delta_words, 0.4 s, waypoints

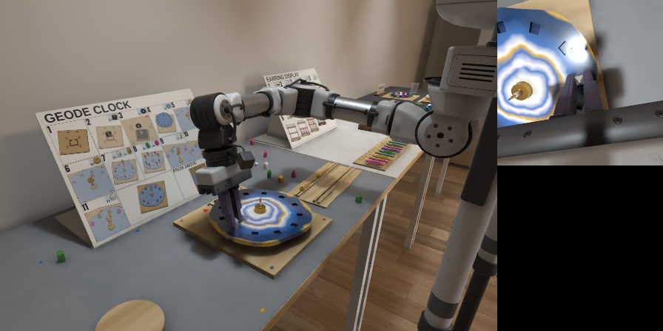R -26 360 578, 19 97 -16, -62 0 -78, 11. Base. Camera 426, 1 38 92, 100 -1 0

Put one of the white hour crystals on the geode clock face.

R down 7 close 11 B500500500
